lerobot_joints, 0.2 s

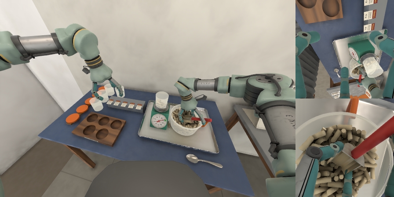R joints 98 31 -115 87 -127 116 46, 514 -284 875, -16 -41 -90, -87 49 -7, 88, tips 0 -11 147, 67 41 145, -54 42 145. L joints 120 40 -107 99 -96 95 33, 514 184 1069, 10 -15 -98, 99 13 9, 96, tips 0 56 147, 48 -28 147, -49 -28 147. Torso joints 324. Base. Head 0 40. Camera 112 0 1368, 76 0 -65, 0 -100 0
{"right_j1.pos": 98.4, "right_j2.pos": 30.6, "right_j3.pos": -115.4, "right_j4.pos": 87.4, "right_j5.pos": -126.9, "right_j6.pos": 116.1, "right_j7.pos": 46.1, "right_grip.pos": 62, "right_thumb_x.pos": 0.0, "right_thumb_y.pos": -10.6, "right_thumb_z.pos": 147.1, "right_index_x.pos": 66.6, "right_index_y.pos": 41.0, "right_index_z.pos": 144.6, "right_middle_x.pos": -53.6, "right_middle_y.pos": 41.5, "right_middle_z.pos": 145.2, "left_j1.pos": 120.3, "left_j2.pos": 40.2, "left_j3.pos": -106.8, "left_j4.pos": 98.6, "left_j5.pos": -96.0, "left_j6.pos": 95.3, "left_j7.pos": 33.1, "left_grip.pos": 68, "left_thumb_x.pos": 0.0, "left_thumb_y.pos": 56.2, "left_thumb_z.pos": 146.5, "left_index_x.pos": 48.3, "left_index_y.pos": -28.0, "left_index_z.pos": 146.6, "left_middle_x.pos": -48.6, "left_middle_y.pos": -28.1, "left_middle_z.pos": 146.6, "t1.pos": 324.3, "forward.pos": 0.0, "left.pos": 0.0, "turn_left.pos": 0.0, "pan.pos": 0.0, "tilt.pos": 40.1}

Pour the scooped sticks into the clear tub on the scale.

{"right_j1.pos": 98.8, "right_j2.pos": 39.7, "right_j3.pos": -108.8, "right_j4.pos": 97.0, "right_j5.pos": -127.6, "right_j6.pos": 110.2, "right_j7.pos": 52.1, "right_grip.pos": 52, "right_thumb_x.pos": 0.0, "right_thumb_y.pos": 11.7, "right_thumb_z.pos": 133.4, "right_index_x.pos": 65.9, "right_index_y.pos": 30.9, "right_index_z.pos": 146.2, "right_middle_x.pos": -48.4, "right_middle_y.pos": 20.5, "right_middle_z.pos": 146.8, "left_j1.pos": 120.4, "left_j2.pos": 40.2, "left_j3.pos": -106.8, "left_j4.pos": 98.6, "left_j5.pos": -96.1, "left_j6.pos": 95.3, "left_j7.pos": 33.1, "left_grip.pos": 68, "left_thumb_x.pos": 0.0, "left_thumb_y.pos": 55.9, "left_thumb_z.pos": 146.4, "left_index_x.pos": 48.6, "left_index_y.pos": -28.2, "left_index_z.pos": 146.6, "left_middle_x.pos": -48.9, "left_middle_y.pos": -28.4, "left_middle_z.pos": 146.6, "t1.pos": 324.3, "forward.pos": 0.1, "left.pos": 0.1, "turn_left.pos": 0.0, "pan.pos": 0.1, "tilt.pos": 40.1}
